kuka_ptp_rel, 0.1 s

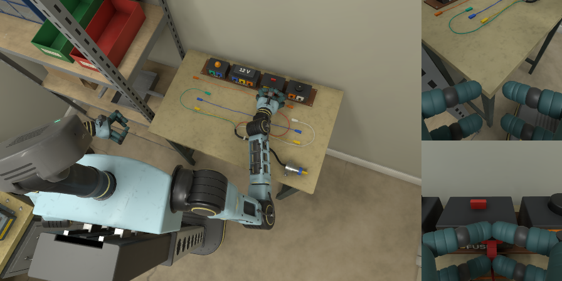R joints -15 30 3 108 -12 -31 135, 540 -406 52, 91 -24 -35, -26 -97 0, 0, tips 19 -6 108, 19 7 109, -19 8 107, -19 -8 107. L joints -34 16 19 141 73 -81 31, 316 165 93, 35 -74 -57, -91 -42 0, 17, tips 19 17 109, 19 -17 109, -19 -17 109, -19 17 109. Torso joints 686. Base. Camera 17 -329 983, 29 16 -94, 13 -98 -13

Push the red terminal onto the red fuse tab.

R: PTP_REL {A1 -0.73, A2 -0.10, A3 0.21, A4 0.68, A5 -0.34, A6 -0.05, A7 0.25}
R: GRIP(0.4)
L: PTP_REL {A1 -0.10, A2 -0.03, A3 0.09, A4 0.09, A5 0.07, A6 -0.01, A7 -0.04}
L: GRIP(17.3)
